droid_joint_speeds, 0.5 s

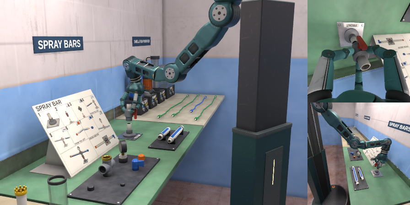R joints -17 38 67 -21 -108 -86, 554 156 140, -5 34 -94, -11 93 34, 38, tips 0 -22 150, 25 14 151, -27 16 152. Torso joints 844. Base. Camera -782 1040 504, 77 -60 -20, -62 -79 -1

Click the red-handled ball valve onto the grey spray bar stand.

[-0.03, 0.00, -0.09, -0.04, 0.07, 0.05, 0.85, 0.000, 0.000, 0.000, 0.000, 0.000, 0.000, 0.000, 0.000, 0.000, 0.000, 0.000, 0.000, 0.000]
